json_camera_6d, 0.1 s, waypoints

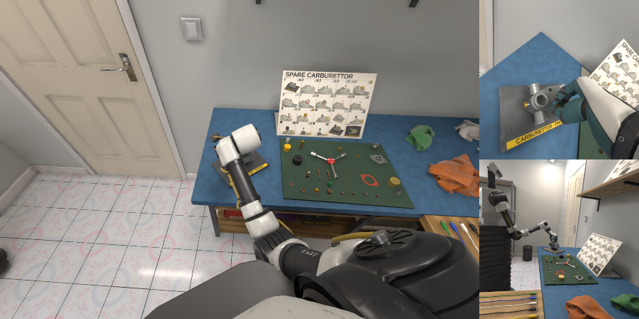R 16 -23 794, -2 61 79, 11 -78 61, 0, tips 21 41 123, 23 51 124, 6 56 125, -10 42 56, -22 42 51. Base. Head -26 49. Camera 694, 1 -65 -76
{"arm": {"position": [0.016, -0.023, 0.794], "rotation": [-0.994, -0.098, 0.056, 0.111, -0.783, 0.611], "gripper": 0.000, "thumb": [0.021, 0.041, 0.123], "index": [0.023, 0.051, 0.124], "middle": [0.006, 0.056, 0.125], "ring": [-0.010, 0.042, 0.056], "little": [-0.022, 0.042, 0.051]}, "base": [0.000, 0.000, 0.000], "head": [-0.448, 0.851]}

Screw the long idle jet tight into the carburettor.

{"arm": {"position": [0.017, -0.023, 0.794], "rotation": [-0.836, -0.419, 0.354, 0.548, -0.664, 0.508], "gripper": 0.000, "thumb": [0.018, 0.048, 0.121], "index": [0.022, 0.049, 0.123], "middle": [0.005, 0.052, 0.123], "ring": [-0.011, 0.042, 0.056], "little": [-0.021, 0.041, 0.051]}, "base": [0.000, 0.000, 0.000], "head": [-0.446, 0.851]}
